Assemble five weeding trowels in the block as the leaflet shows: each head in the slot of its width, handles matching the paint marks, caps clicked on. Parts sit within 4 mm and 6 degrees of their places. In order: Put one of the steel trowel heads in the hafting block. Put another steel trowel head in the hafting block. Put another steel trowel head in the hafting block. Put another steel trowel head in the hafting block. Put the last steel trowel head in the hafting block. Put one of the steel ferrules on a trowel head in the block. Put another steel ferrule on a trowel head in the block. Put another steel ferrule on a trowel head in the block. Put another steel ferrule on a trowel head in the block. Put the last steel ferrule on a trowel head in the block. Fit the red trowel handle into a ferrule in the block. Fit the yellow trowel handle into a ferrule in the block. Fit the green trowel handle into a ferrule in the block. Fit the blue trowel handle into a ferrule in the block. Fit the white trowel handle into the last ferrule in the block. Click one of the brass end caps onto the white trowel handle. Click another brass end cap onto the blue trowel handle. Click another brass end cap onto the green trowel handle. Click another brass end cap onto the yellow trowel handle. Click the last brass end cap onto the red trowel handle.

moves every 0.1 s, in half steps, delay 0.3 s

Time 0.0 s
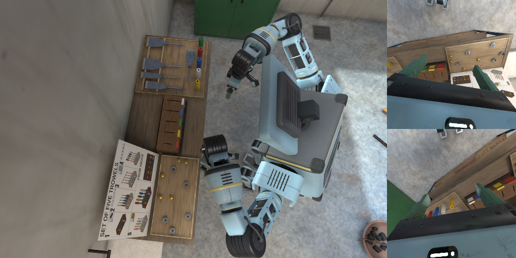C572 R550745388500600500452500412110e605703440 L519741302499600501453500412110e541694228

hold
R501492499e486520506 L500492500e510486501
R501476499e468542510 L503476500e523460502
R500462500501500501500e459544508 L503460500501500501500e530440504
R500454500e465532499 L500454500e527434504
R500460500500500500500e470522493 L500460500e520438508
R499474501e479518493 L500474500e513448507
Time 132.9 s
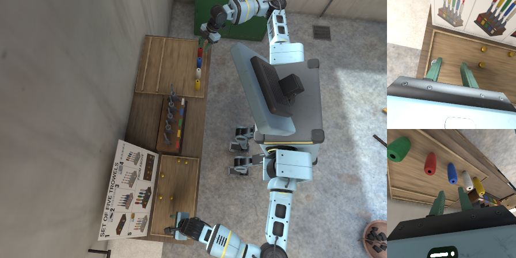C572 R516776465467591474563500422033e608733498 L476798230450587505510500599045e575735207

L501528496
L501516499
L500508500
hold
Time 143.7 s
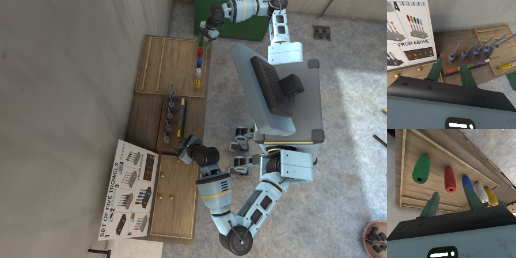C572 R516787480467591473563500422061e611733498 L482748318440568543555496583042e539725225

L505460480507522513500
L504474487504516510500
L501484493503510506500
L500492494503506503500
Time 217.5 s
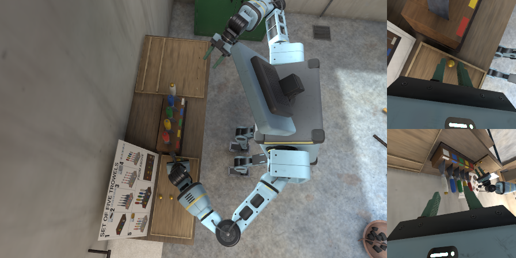C572 R521742420443564449567500426057e606731498 L482807311495586550599500510028e537747228

hold
hold
hold
L501502501500510500500
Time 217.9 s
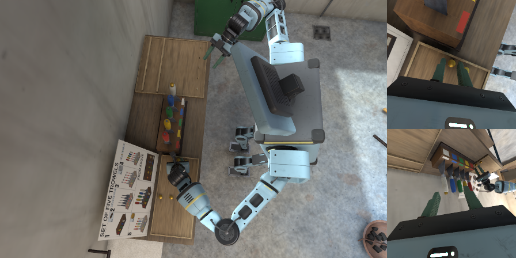C572 R521742420443564449567500426057e606731498 L482809311496587550600500507028e536748229

L503504506500520500500
L502504507500522500500
L502506507500520500500e485498513
L501516504501512499500
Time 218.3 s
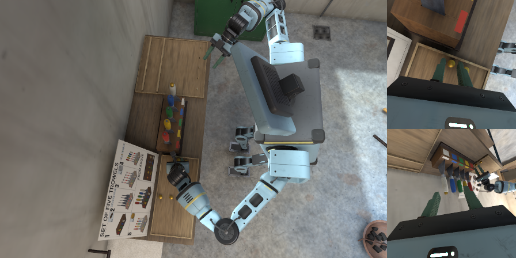C572 R521742420443564449567500426057e606731498 L482810311499587550600500502028e536748229

L500522500
L500516500
hold
L500502500
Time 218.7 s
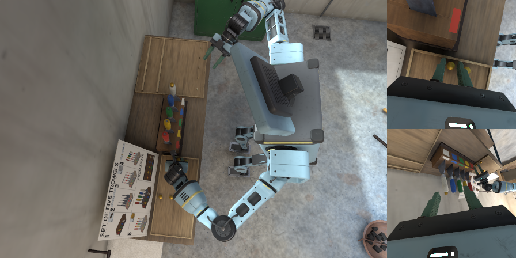C572 R521742420443564449567500426057e606732498 L483812312505586550600500490028e533749232

hold
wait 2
L500500500499500501472
hold
hold
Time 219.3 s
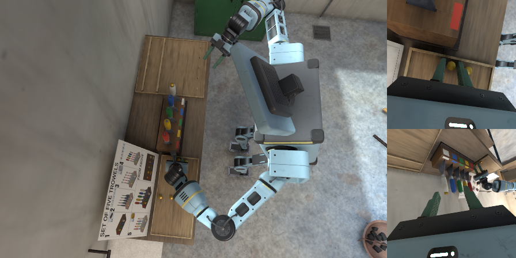C572 R521742420443564449567500426057e606732498 L483814312505586550600500490028e533750232

hold
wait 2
L500470500
L501442504501498499500
L510432518500486500500
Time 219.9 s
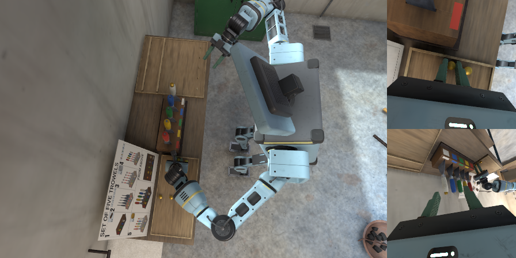C572 R521742420443564449567500426057e606732498 L483814312504587549600500490019e533750232

L520436536500474500500
L523442545500468500500
L523450548501466499500
L518454551501466499500
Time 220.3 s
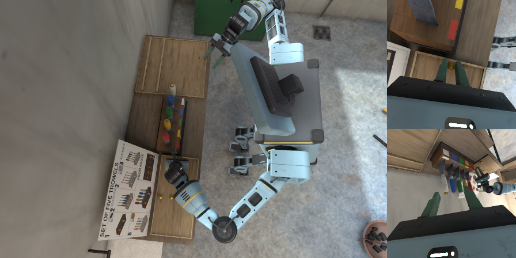C572 R521742420443564449567500426057e606732498 L484802315501587550600500498019e534744230

L508454552500466500500
L501452554500464500500e471470530
L494452555501464499500
L491452555500464500500
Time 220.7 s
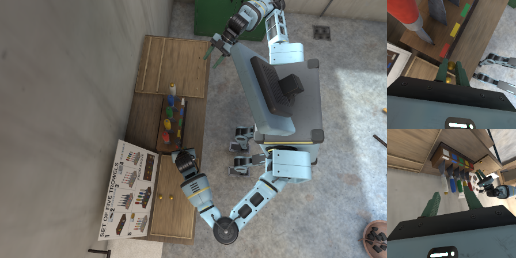C572 R521742420443564449567500426057e606732498 L488792325490586549598500520019e532741231

L492452554499464499500
L492450554500462500500
L491452552500462500500
L491452552500464500500
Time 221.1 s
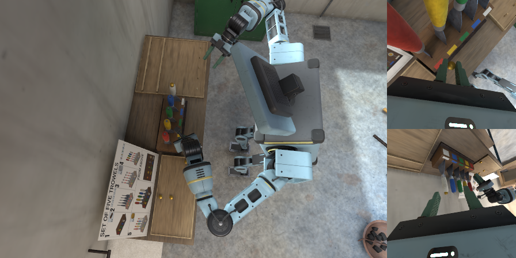C572 R521742420443564449567500426057e606732498 L488782336477587545589500546019e525735239

L490450554500464500500
L492452554500464500500e474456573
L492452551500464500500
L491452552500464500500
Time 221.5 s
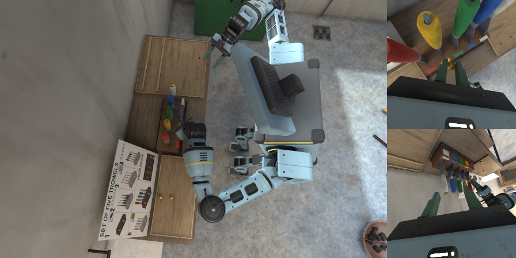C572 R521742420443564449567500426057e606732498 L485770350464587535570500571019e516727257

L494452552500464500500
L494452552499464501500
L492452551499464501500
L488462553500466500500
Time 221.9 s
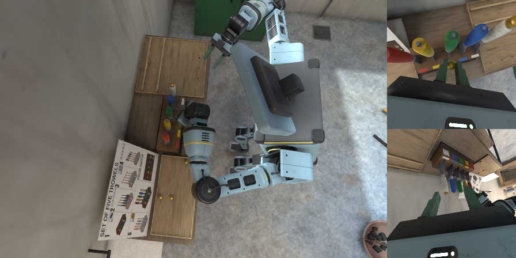C572 R521742420443564449567500426057e606731498 L484760360457587526551500586019e512720270

L484472548500468500500
L482484538500474500500
L483496526501482501500
L489502514501490501500
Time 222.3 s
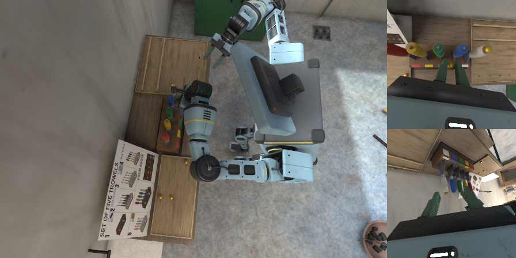C572 R521742420443564449567500426057e606731498 L481750373452587511523500597019e512711293

L494500509500496500500
L496500504500498500500
hold
hold
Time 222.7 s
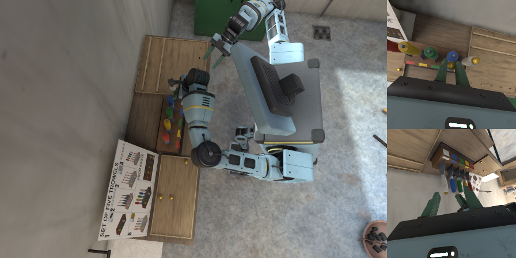C572 R521742420443564449567500426057e606731498 L479748378450587506511500599019e513711299

hold
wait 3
L486502503
L473502505
L472506503
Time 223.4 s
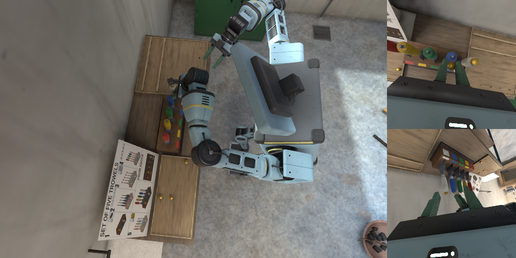C572 R521742420443564449567500426057e606731498 L478748378450587505510500599019e513711300

L479506502
L489504500
hold
hold
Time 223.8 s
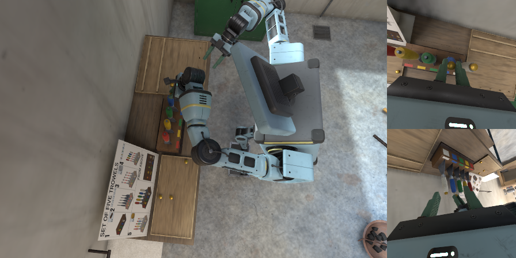C572 R521742420443564449567500426057e606731498 L473749379450587505510500599019e513712301

L499508501
L499516501
L500512500
hold
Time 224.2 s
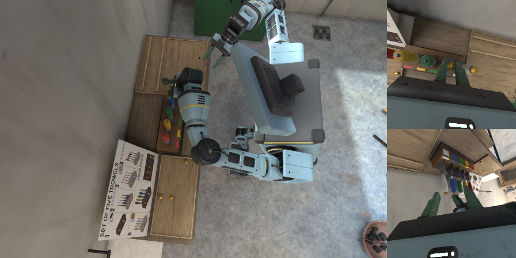C572 R521742420443564449567500426057e606731498 L472750379450587505510500599019e513712301

L500500500
hold
L500502500
L500506500
L500510500
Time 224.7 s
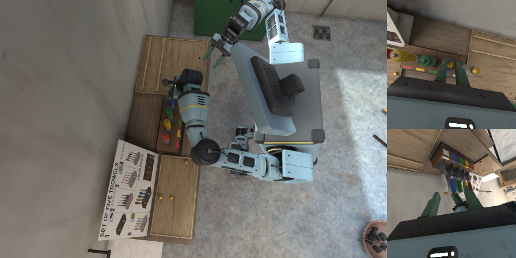C572 R521742420443564449567500426057e606731498 L472752379450587505510500599019e512713301

L500512500
L501516499
hold
hold
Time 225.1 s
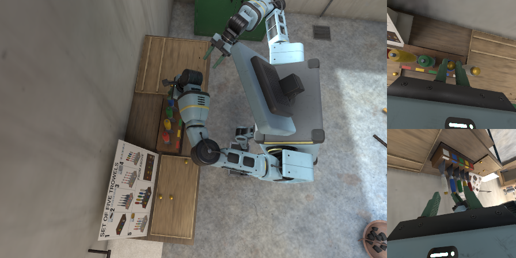C572 R521742420443564449567500426057e606731498 L472753379450586506510500599019e512714301

L500516500
hold
L500514500
L500508500
L500500500
L500492500
L500486500
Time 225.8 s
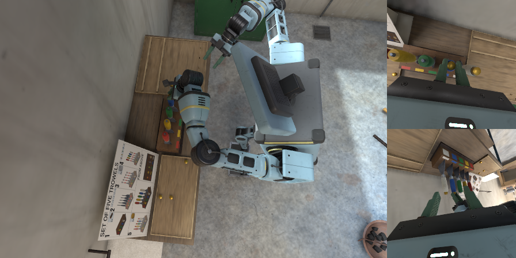C572 R521742420443564449567500426057e606731498 L472753379449586506510499599019e512714301

L500486500
hold
hold
L500496500
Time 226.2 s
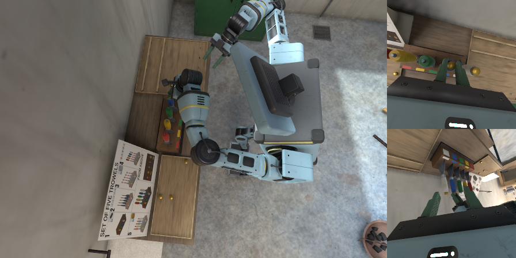C572 R521742420443564449567500426057e606732498 L472752379450587505510500599019e512713301

hold
hold
hold
L503506500
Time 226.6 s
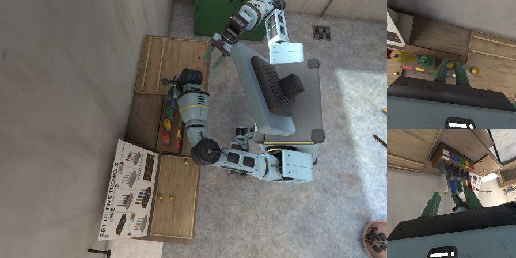C572 R521742420443564449567500426057e606731498 L472751379450587505510500599019e513713301

L503512500
L501510499
hold
L501498499
hold
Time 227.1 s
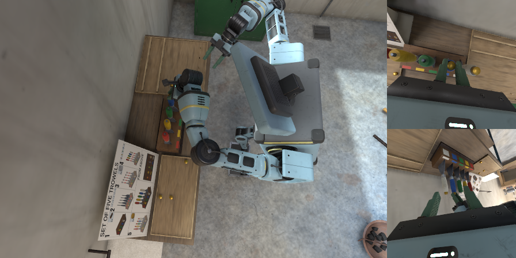C572 R521742420443564449567500426057e606731498 L472753379450587505511500599019e512714301

L500500500500500500521
hold
hold
hold
hold
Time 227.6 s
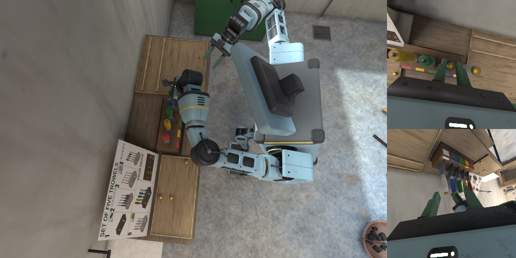C572 R521742420443564449567500426057e606731498 L472753379450587506510500599037e512714301

hold
L524482495
L545468485500504500500
L545490457500516500500
L531524427500530500500e493510398
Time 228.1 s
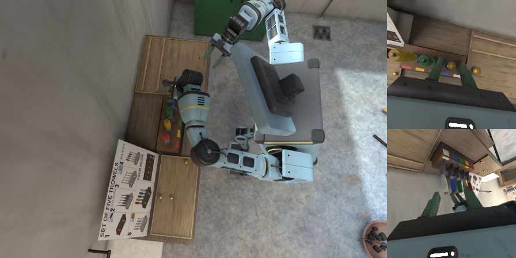C572 R521742420443564449567500426057e606731498 L473753379450587505510500599040e512714301

L520546411499536499500
L515552406499538499500
L515554412500538500500
L515558415500538500500
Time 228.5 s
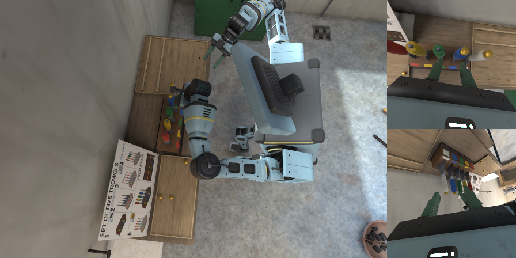C572 R521742420443564449567500426057e606732498 L481753368451586513526500597040e512713288

L514562416500538497500
L514564416500538497500
L514566419500538500500e552540400
L514568422500538500500e558536408
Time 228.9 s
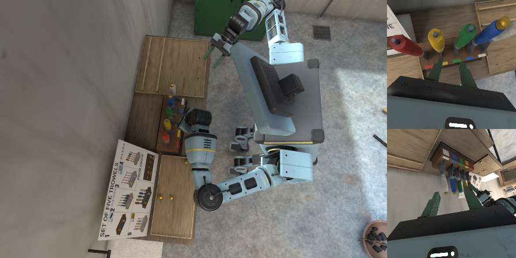C572 R521742420443564449567500426057e606732498 L485765348457586526552500585040e515722261

L514572425500538500500e562538415
L514574425500538500500e562538430
L513574426500538500500e563530435
L514574428500538500500e557524449
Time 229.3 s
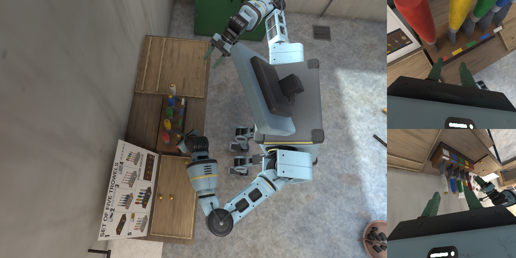C572 R521742420443564449567500426057e606732498 L488782329468587539577500564040e529734235

L513572435500536500500e547522462
L512566447500532500500
L507556470500524500500
L503544489500518500500
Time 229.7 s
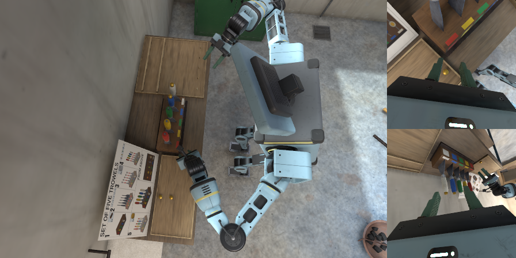C572 R521742420443564449567500426057e606732498 L491798313480586546592500540040e542740223

L501530499500512500500
L501518501500506500500
hold
L501502499
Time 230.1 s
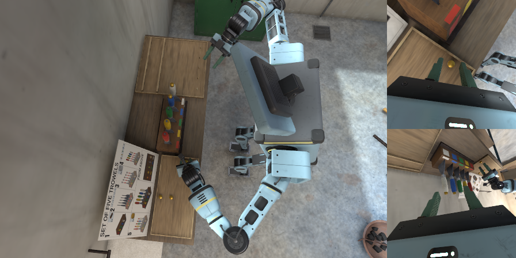C572 R521742420443564449567500426057e606732498 L492808309487586548596500527040e544743222

hold
hold
hold
L500502503500512500500
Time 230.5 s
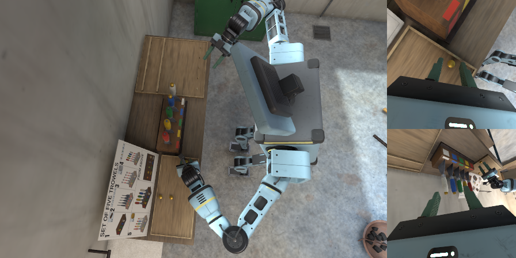C572 R521742420443564449567500426057e606732498 L493809309488586549597500525040e543744222

L500504506500522500500
L500504506500522500500
L500506503500520500500
L501516501500512500500
L500524500
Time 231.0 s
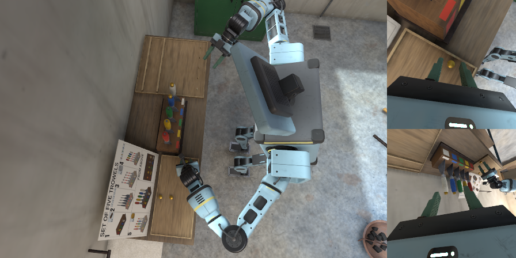C572 R521742420443564449567500426057e606732498 L493810310492586550599500517040e542744223

L500518500
hold
hold
hold
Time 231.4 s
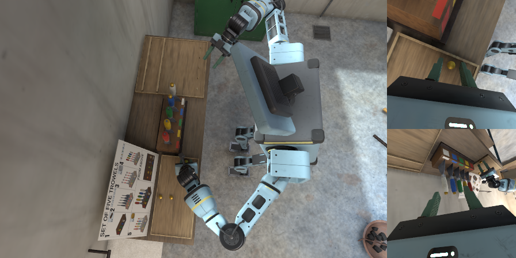C572 R521742420443564449567500426057e606732498 L493813310496586550600500508040e541746224

hold
L500500500500500500460
hold
hold
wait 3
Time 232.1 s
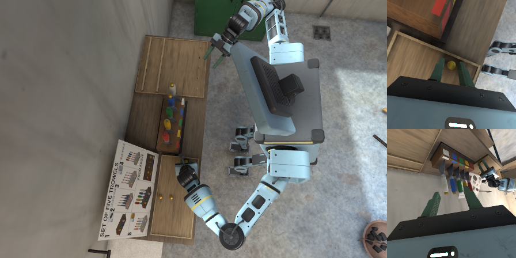C572 R521742420443564449567500426057e606732498 L493814310496586550600500508026e541746224

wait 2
L500472500
L499444504500498500500e501476496
L495430517500488500500e494468500
L491430533500476500500
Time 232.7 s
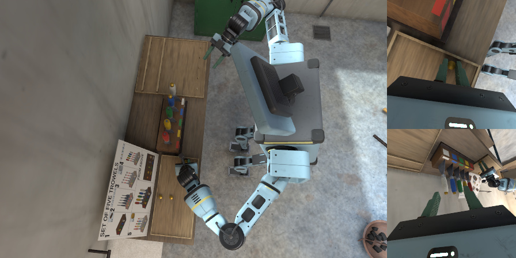C572 R521742420443564449567500426057e606732498 L493811310496586550600500508019e541745224

L489438543500470500500
L488442547500466500500
L488446547500464500500
L487448545500466500500
